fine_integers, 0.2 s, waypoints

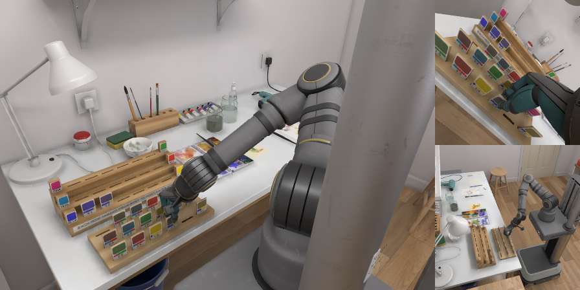R 414 28 58, 0 0 -100, 100 -1 0, 1, tips 12 30 105, 18 44 106, 3 44 106. Base. Camera -129 366 634, 64 -59 -49, -67 -75 2
41392,2786,5844,22361,22063,-34,110,1228,3044,10508,1792,4401,10572,344,4427,10586,0,0,0

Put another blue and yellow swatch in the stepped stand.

41392,2786,8844,22248,22122,-4,25,1428,4544,10008,1692,3401,10272,344,4327,10386,43,34,-8
